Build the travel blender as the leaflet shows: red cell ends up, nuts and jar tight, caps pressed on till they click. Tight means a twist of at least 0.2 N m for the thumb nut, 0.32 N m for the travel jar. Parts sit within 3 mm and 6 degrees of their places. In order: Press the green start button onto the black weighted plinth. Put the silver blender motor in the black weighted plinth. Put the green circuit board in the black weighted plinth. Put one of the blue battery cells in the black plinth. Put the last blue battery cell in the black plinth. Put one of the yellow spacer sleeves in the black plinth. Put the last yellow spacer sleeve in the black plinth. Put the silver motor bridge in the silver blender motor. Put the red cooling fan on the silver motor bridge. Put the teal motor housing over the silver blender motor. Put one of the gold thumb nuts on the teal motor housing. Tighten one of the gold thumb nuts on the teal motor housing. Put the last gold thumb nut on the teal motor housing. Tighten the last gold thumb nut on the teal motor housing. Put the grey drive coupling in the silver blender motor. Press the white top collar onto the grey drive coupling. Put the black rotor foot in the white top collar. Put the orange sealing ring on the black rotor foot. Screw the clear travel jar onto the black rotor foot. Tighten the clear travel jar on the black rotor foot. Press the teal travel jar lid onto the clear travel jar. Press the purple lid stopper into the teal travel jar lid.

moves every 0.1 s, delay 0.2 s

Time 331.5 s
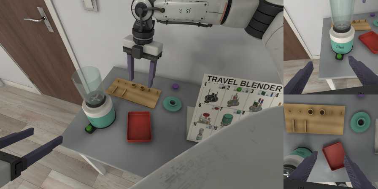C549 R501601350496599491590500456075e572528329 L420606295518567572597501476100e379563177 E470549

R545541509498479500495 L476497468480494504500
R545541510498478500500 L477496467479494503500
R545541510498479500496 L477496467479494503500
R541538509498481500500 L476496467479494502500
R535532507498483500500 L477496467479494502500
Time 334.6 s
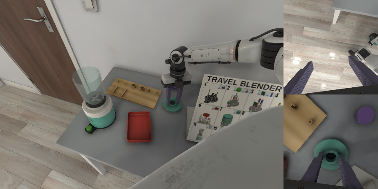C549 R541645359503599483598500519043e588545324 L393601254500600500600500499100e374551183 E470549

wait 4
R499491500
R496481499
R484469497500501500500
R471461494
R463456491499502500500
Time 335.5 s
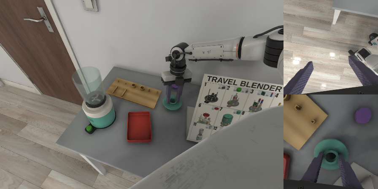C549 R539640358503599484598500519043e589544323 L393601254500600500600500499100e374551183 E470549

R459454490
R458453491500502500500
R459454491500503500500
R459454491
R459454491499502500500
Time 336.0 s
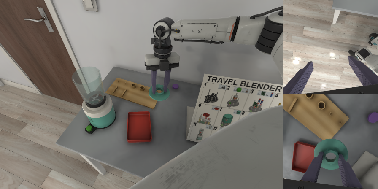C549 R518614354502599484599500515043e582536327 L393601254500600500600500499100e374551183 E470549

R459454491500503500500e468478506
R459454491500502500500
R458453491500502500500
R458454491500503500500
R455459490500503500500
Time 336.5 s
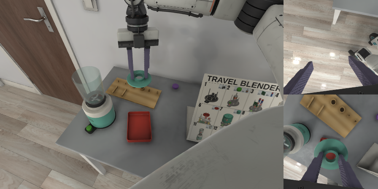C549 R495588349502599483599500511043e565525330 L393601254500600500600500499100e374551184 E470549

R451465489500502500500
R446478488500502501500
R443492487501503501500
R447499489501503500500
R457501491501503500500
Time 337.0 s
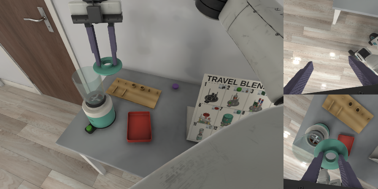C549 R467570342501598483600500506043e539516328 L393601254500600500600500499100e374551184 E470549

R473506495
R488510499
R496507500
R499502500500500501500
hold
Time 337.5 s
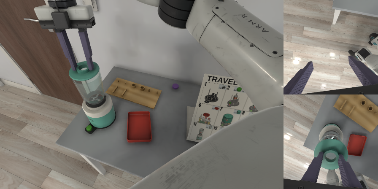C549 R451572339501599484600500502043e519517321 L393601254500600500600500499100e374551184 E470549

hold
R500503501
R500505501
R501506501
R501506500
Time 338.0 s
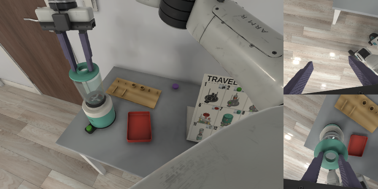C549 R451573339500599484600500502043e519517321 L393601254500600500600500499100e374551184 E470549

R500507500
R500506500
R500503500
hold
hold
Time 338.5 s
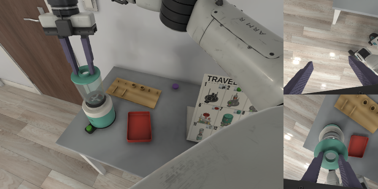C549 R451576339500599484600500502043e520519322 L393601254500600500600500499100e374551183 E470549

R500504500
R500507500
R500510500
R500512500
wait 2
R500507500
R500503500
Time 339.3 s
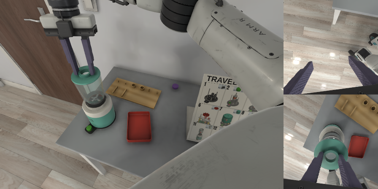C549 R451577339499599484600501502043e520519322 L393601254500600500600500499100e374551184 E470549

R500500500
R500497500
hold
hold
hold
R500499500
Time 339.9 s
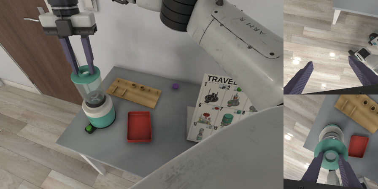C549 R451576339500599484600501502043e520519322 L393601254500600500600500499100e374551183 E470549

R500501500500500499515
R501501500500500499510
R501500500
hold
hold
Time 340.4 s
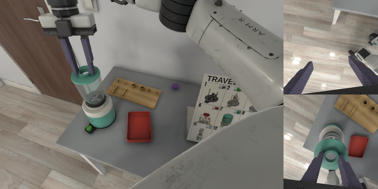C549 R451576339500599484600500502043e520519322 L393601254500600500600500499100e374551184 E470549

hold
hold
hold
R500492500
R501484500
R506480502501499501500
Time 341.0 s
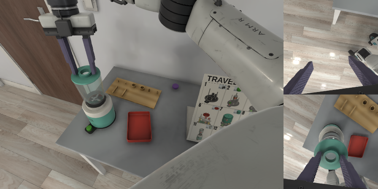C549 R451576339501599484600500502053e519519321 L393601254500600500600500499100e374551184 E470549

R513481507501498501500
R527491515503496500500
R540504521505494500500
R548512525505493500500
R550517527505493501500
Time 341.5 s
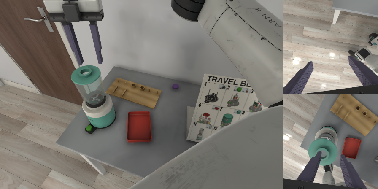C549 R460568344501599488600500507053e526515323 L393601254500600500600500499100e375551184 E470549

R548525525506493501500e550507510
R545532523505493500500
R543535522505493500500
R542536522505494501500
R541536522505494501500
